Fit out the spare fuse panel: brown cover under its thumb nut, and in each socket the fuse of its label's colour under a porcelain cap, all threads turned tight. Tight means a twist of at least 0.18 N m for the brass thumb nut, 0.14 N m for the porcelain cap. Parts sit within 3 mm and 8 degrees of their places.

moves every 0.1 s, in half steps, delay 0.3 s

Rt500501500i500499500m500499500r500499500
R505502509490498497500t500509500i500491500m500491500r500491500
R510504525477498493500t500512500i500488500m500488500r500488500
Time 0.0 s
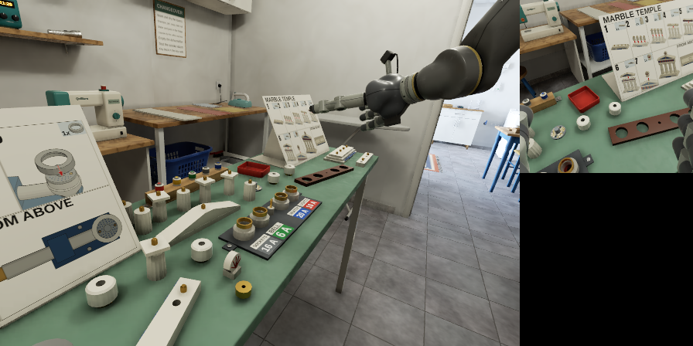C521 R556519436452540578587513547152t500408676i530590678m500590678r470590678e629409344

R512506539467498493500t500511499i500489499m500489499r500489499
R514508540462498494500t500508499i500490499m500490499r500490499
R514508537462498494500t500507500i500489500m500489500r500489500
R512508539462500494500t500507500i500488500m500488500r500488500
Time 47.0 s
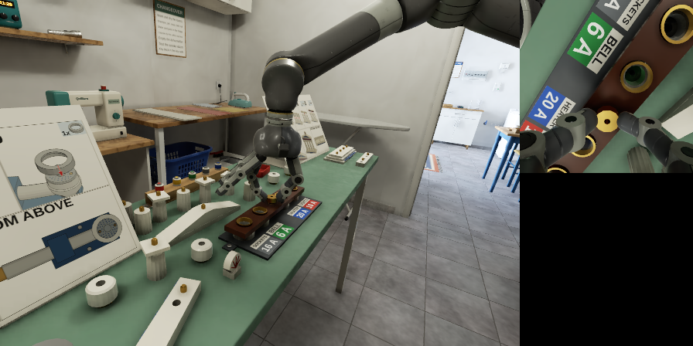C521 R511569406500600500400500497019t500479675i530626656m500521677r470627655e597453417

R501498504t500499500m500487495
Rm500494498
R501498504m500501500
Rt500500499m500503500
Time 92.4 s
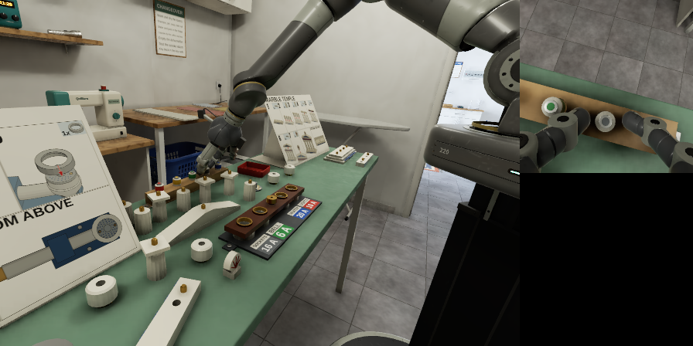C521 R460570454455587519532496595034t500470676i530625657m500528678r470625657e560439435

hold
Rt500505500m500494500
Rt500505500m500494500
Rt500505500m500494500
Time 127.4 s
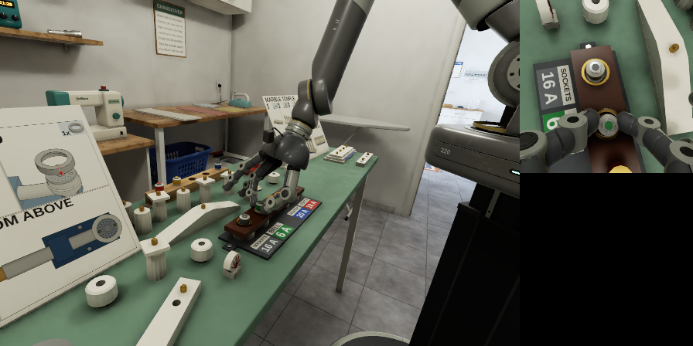C521 R504569394460587470431494572015t500481675i530594676m500520676r470595677e566417416

R501484502
R498462501
R502448503498500501500t500510497m500484495
R519446521492500503500
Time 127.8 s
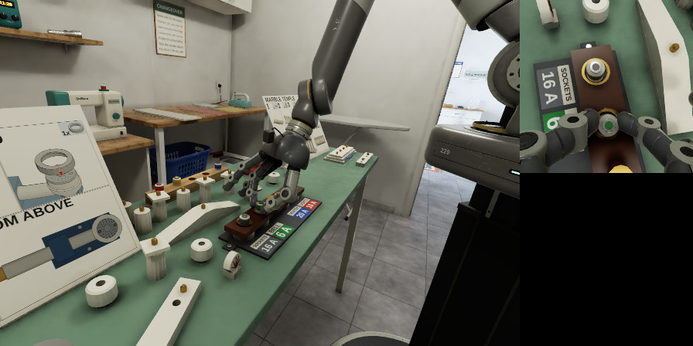C521 R504569394461587470431494572015t500481675i530594676m500520676r470595677e567417416

R531452539488500504500t500511496m500482494
R526470533491500505500t500513495m500481493
R513490513
R501500502497498500500
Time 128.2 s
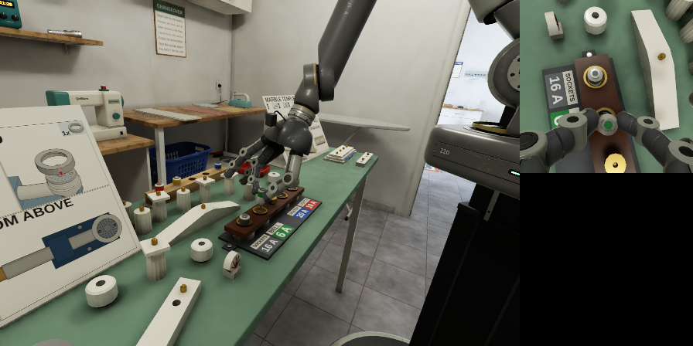C521 R505559395460586468432495573016t500481675i530594676m500519677r470595677e573410409

hold
R501500502
hold
hold
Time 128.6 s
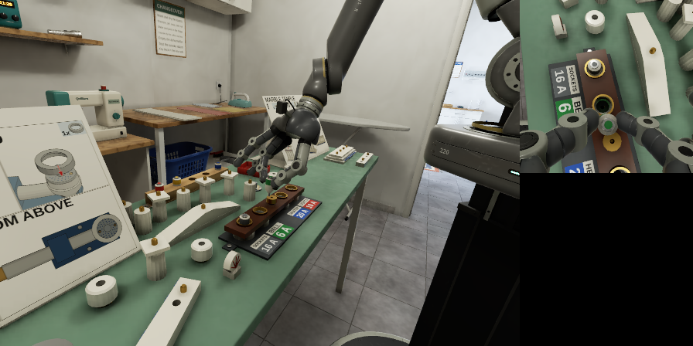C521 R509555400458584465431496573015t500481675i530594676m500519677r470595677e577408409

hold
R480526478508500497500
R464552457512500493500
R472554464
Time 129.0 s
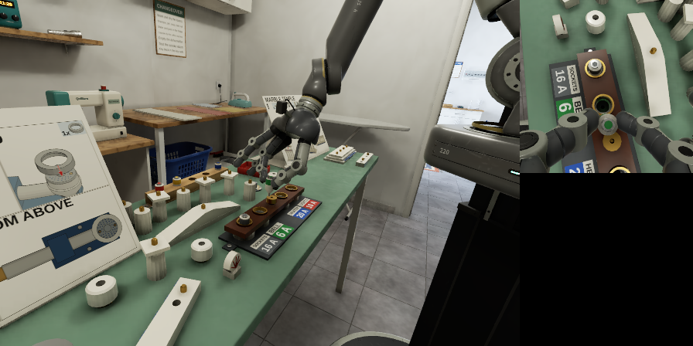C521 R509555400458583464431497573015t500481675i530594676m500519677r470595677e577408409

R491540489504500499500
R502528503
R501526502
R499524498
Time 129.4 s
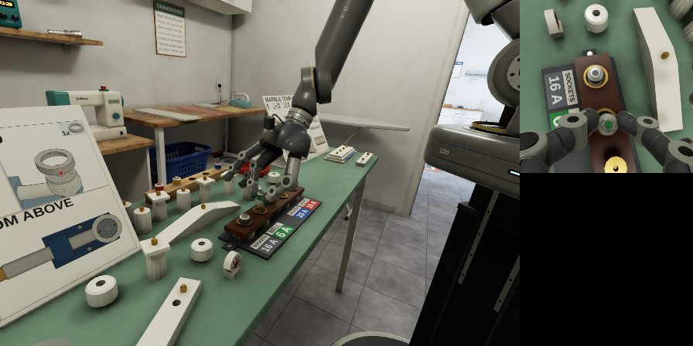C521 R504564394461587468431496572015t500481675i530594676m500519677r470595677e569413411

R500516500e495516519
R502516499e495514516
R499518498e493514511
R502518499500500497500e492512509
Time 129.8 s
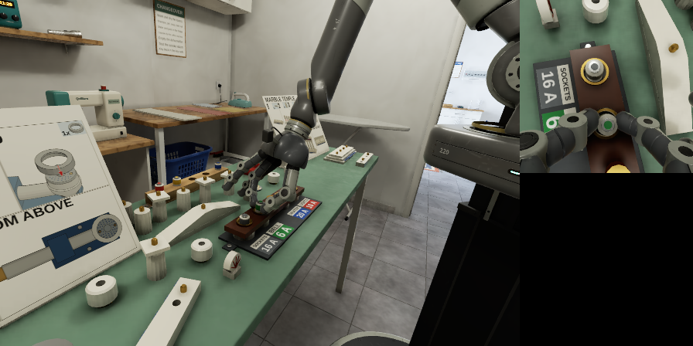C521 R504569394461587469431494572015t500481675i530594676m500519677r470595677e567417416

hold
R503520500
R502520503
R500520503
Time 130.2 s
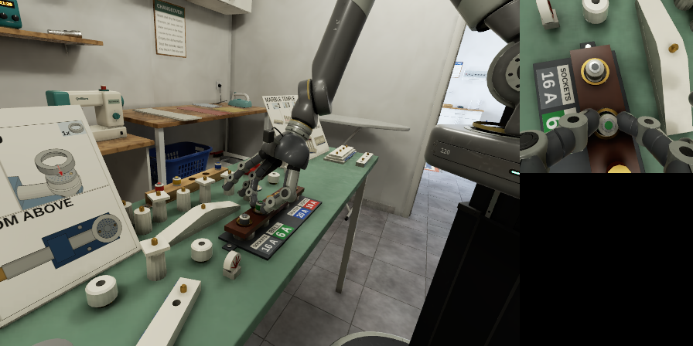C521 R504569394460586469431494572015t500481675i530594676m500520677r470595677e567418417

hold
R498522501
R500524500
hold
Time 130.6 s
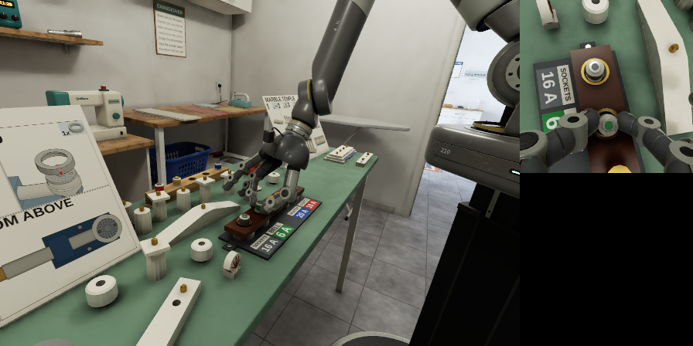C521 R504569394460586469431494572015t500482675i530594676m500520676r470595677e567418418

hold
R501506502
R501488502
R500466500
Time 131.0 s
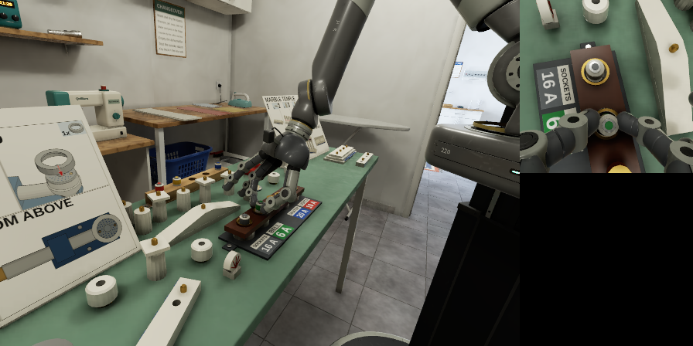C521 R504569394460586469431494572015t500482675i530594676m500520676r470595677e567418418

R504448502t500510496i500500501m500483494
R519444521492500503500
R531450539488500507500t500511496m500482493
R527468535491500505500t500512496m500480493
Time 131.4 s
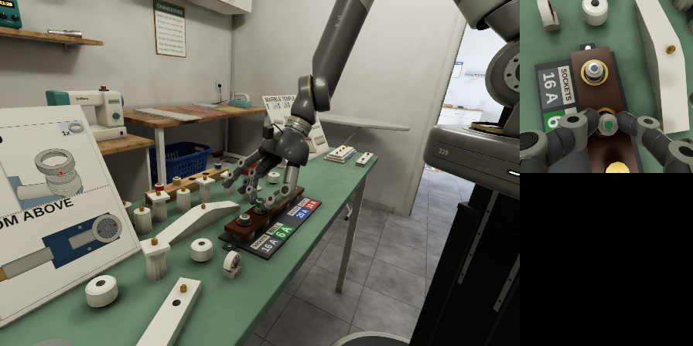C521 R504566394461587469431494572015t500481675i530594676m500520677r470595677e569415414

R513488513496500501500
R500498500
hold
hold
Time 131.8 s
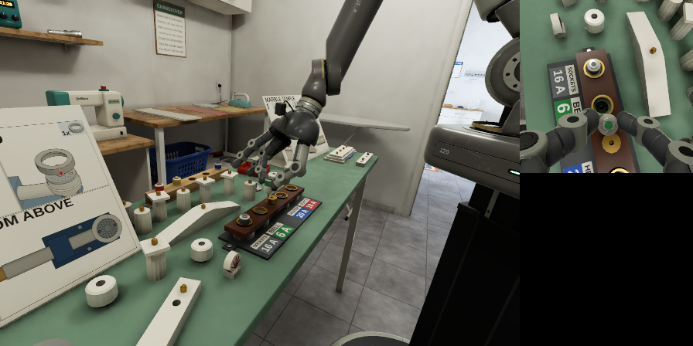C521 R509555400458584465431496573015t500481675i530595677m500519677r470595677e578408410

hold
hold
hold
R482514476508500497500
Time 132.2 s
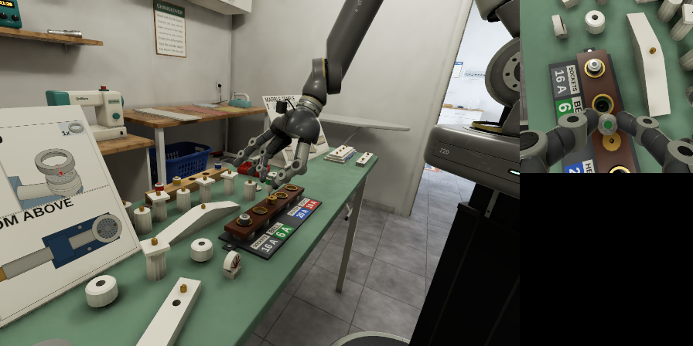C521 R509555400458583464431497573015t500481675i530595677m500519678r470595677e578408410

R464526454514500492500
R471532462511500491500
R490530487
R501528502
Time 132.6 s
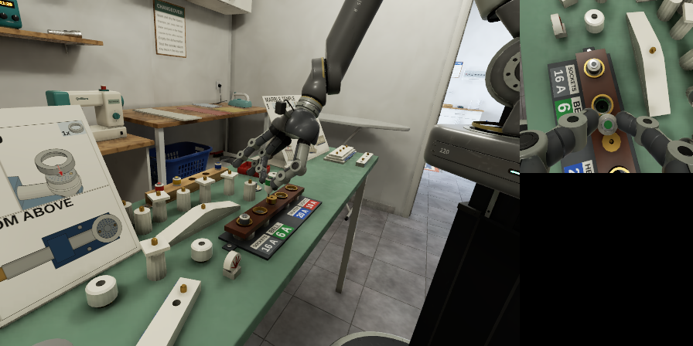C521 R508556398459585466431496573015t500481675i530595677m500519678r470595677e576408409

R501526502
R499522498
R500518500
R501510502
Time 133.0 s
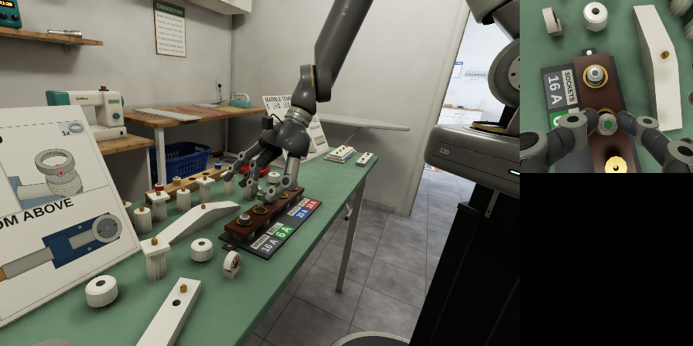C521 R504563394462588470431495572015t500481675i530595677m500519678r470595677e570412410

hold
hold
R500504500
R498508501
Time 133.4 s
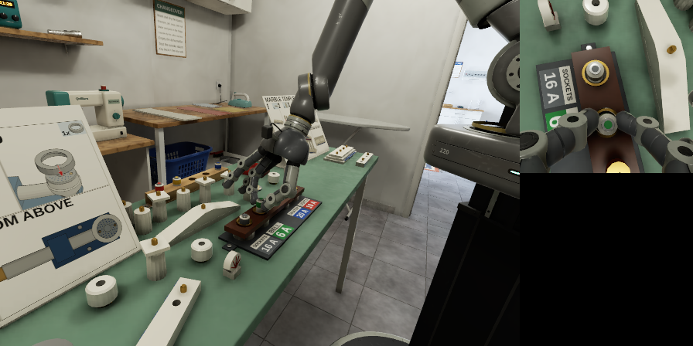C521 R504567394462588470431495572015t500481675i530595677m500519678r470595677e568415414

R498510501
R498508501
R500504500
R500502497
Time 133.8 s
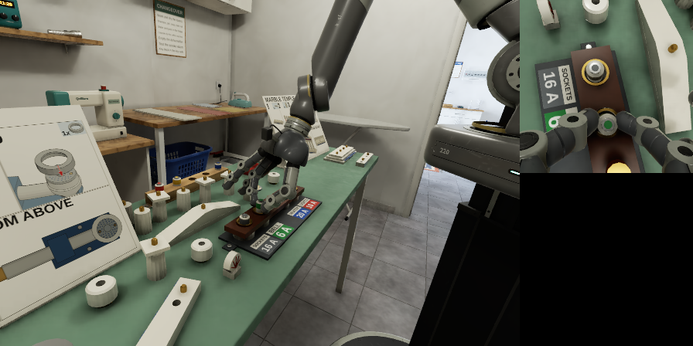C521 R504568394462588470431495572015t500481675i530595677m500519678r470595677e567416415

hold
R502502499
hold
R503502500
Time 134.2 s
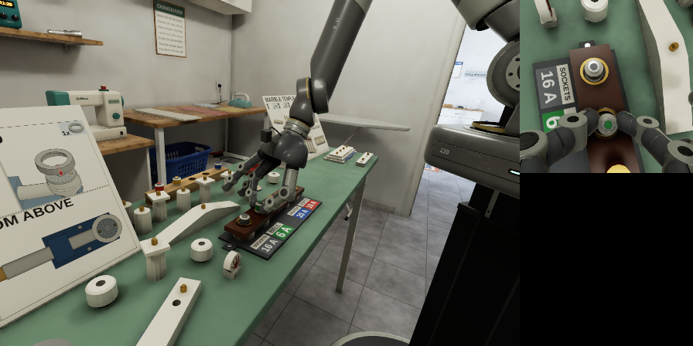C521 R504569394462588470431495572015t500481675i530595677m500519678r470595677e567417416

hold
R500504500
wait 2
Rt500506498m500490496
R500502500t500499500m500499500
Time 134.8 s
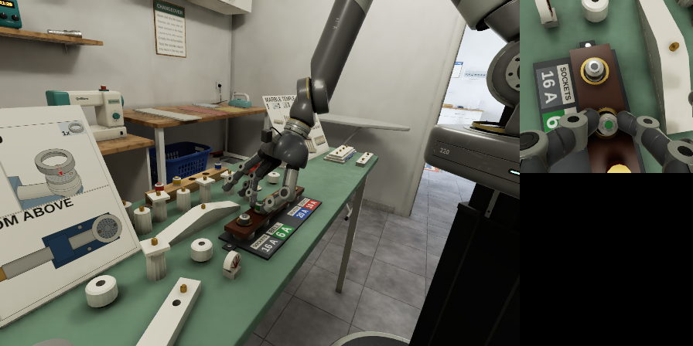C521 R504569394462587470431495572015t500481675i530595677m500520678r470595677e567417416

Rt500498500m500501500
Rt500497500m500502500
Rt500496500m500503499
Rt500490501i500509496m500506500r500509496
Rt500488501i500517491m500506500r500517491
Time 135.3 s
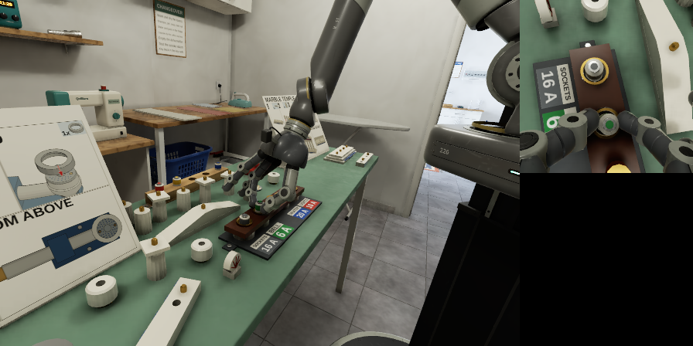C521 R504569394462588470431495573018t500481675i530595677m500522678r470595677e567417416

Rt500487501i500521487m500503500r500517490
Rt500489501i500517488r500514491
Rt500494501i500514489r500512491
Rt500501500i500509492r500511491
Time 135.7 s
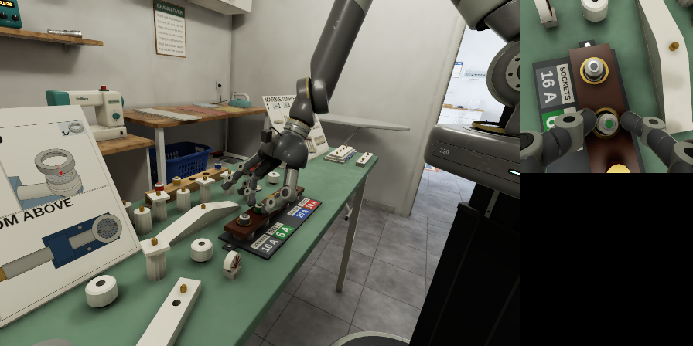C521 R504569394462588470431495572028t500476675i530602673m500527678r470603673e567417416

Rt500503500i500506495r500506495
Rr500505496
R500498500t500502500r500505496
Rr500504496
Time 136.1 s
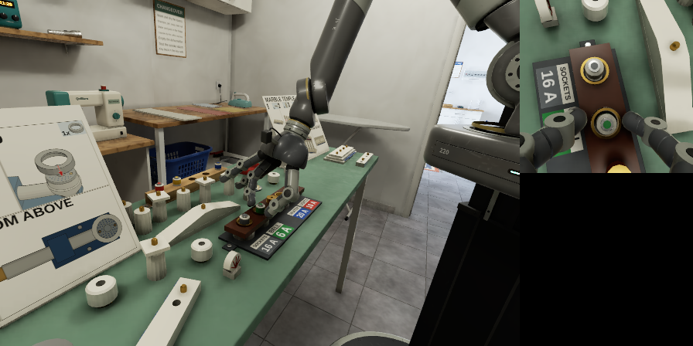C521 R504569394462588470431495572038t500467676i530621660m500528678r470618663e567417416

hold
hold
R500484500
R498468501
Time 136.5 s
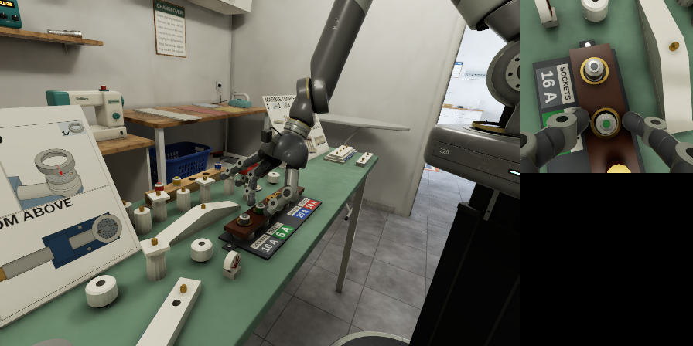C521 R504569394462588470431495572035t500470676i530624657m500528678r470623659e567417416

R493458513500506500500
R485456532500512500500
R471460561498514501500
R460468579498514501500
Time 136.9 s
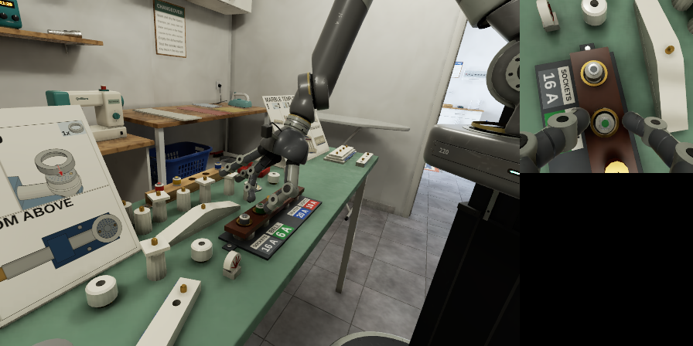C521 R504566394462588470431495573034t500470676i530624657m500528678r470625657e568414412

R454478591498512501500
R453488592498512501500
R453492595500514503500
R453494595500514503500
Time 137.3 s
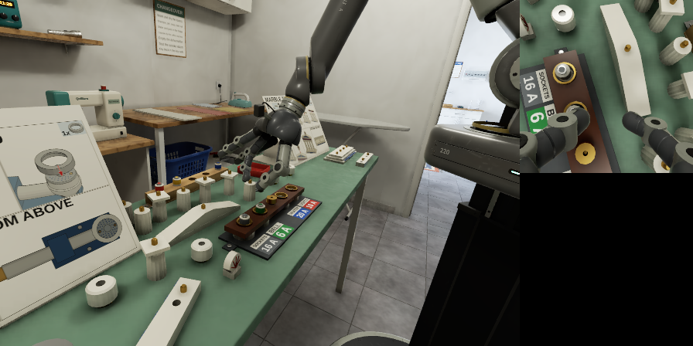C521 R498557406459587474439495579034t500470676i530624657m500528678r470625657e571410407

R454498594500514503500
R453502595500514503500
R453504595500514503500
R454506594500514503500
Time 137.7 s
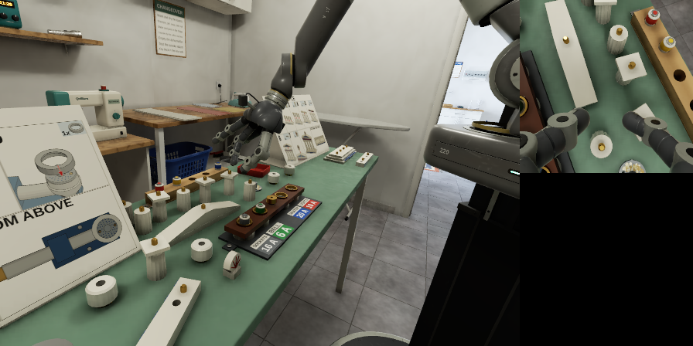C521 R488555427455586477447495585034t500470676i530624657m500528678r470625657e567415412

R454512594500516503500
R454518591500516503500
R460528579498514504500
R468538563499514506500
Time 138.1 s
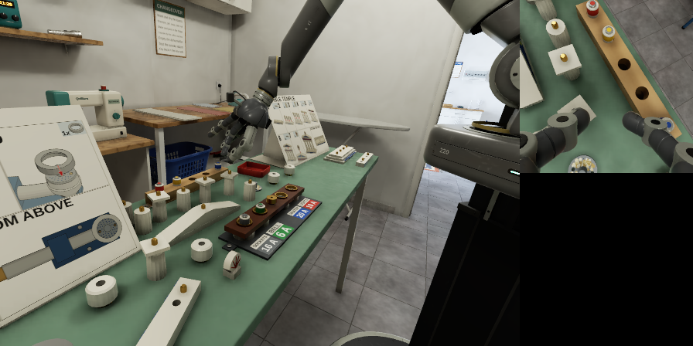C521 R478556448452586480456496590034t500470676i530624657m500528678r470625657e560423418

R483542536501510504500
R493542513501506504500
R498534501
R502526499
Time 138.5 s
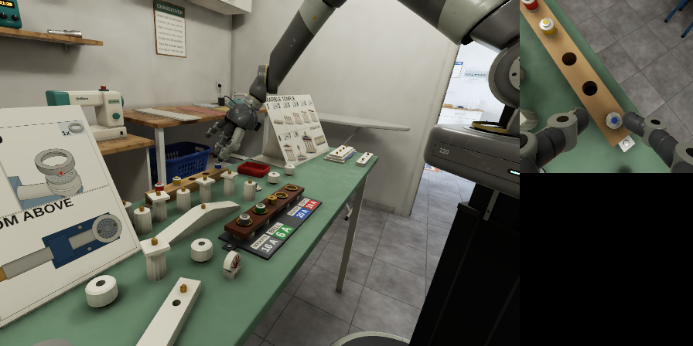C521 R469562466449584484466497594034t500470676i530624657m500528678r470625657e554435426

R502514499500502500500
hold
hold
hold
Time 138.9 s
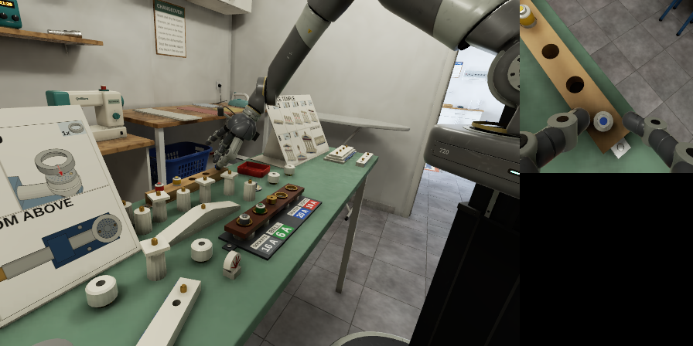C521 R468569468447584485468496595034t500470676i530624657m500528678r470625657e553440430

R499500498t500505500m500495500
R498500497
hold
Rt500505500m500495500
Rt500504500m500495500
